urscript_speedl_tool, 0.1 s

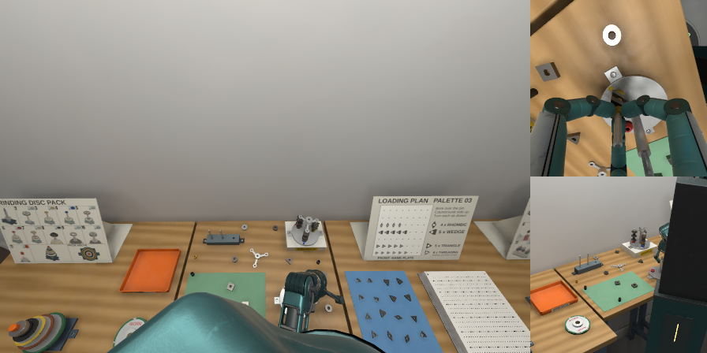R 154 827 191, 0 100 0, -86 0 -51, 9, tips 0 -14 136, 11 6 136, -10 6 136. Base. Head 50 46. Camera 1729, 0 72 69, 100 0 0

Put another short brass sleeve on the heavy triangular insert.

speedl(in_tool([0.000, 0.000, 0.000, 0.00, 0.00, 0.00]), a=5)
rq_move(255)
set_thumb([0.000, -0.010, 0.013])
set_index([0.017, 0.009, 0.008])
set_middle([-0.021, 0.004, 0.011])
set_base([0.000, 0.000, 0.00])
set_head([0.00, 0.00])
